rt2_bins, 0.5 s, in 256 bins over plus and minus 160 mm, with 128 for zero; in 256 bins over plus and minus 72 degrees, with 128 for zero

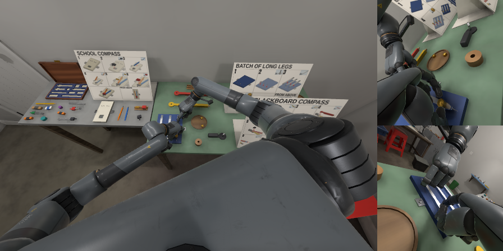R 516 -181 21, -2 15 -99, -13 98 15, 0, tips 35 77 94, 29 109 121, 6 40 65, -13 38 59. L 412 -80 23, -1 1 -100, -44 90 1, 9, tips 17 -29 107, 26 -64 109, 6 -44 75, -13 -40 67. Base. Head -24 61. Camera 108 -25 695, 44 -19 -88, -40 -92 0

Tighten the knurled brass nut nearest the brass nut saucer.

0 128 128 128 128 128 128 255 128 128 128 128 128 128 128 128 128 128 128 128 128 129 128 128 128 140 233 128 127 128 128 129 128 128 128 128 128 128 128 128 128 128 128 128
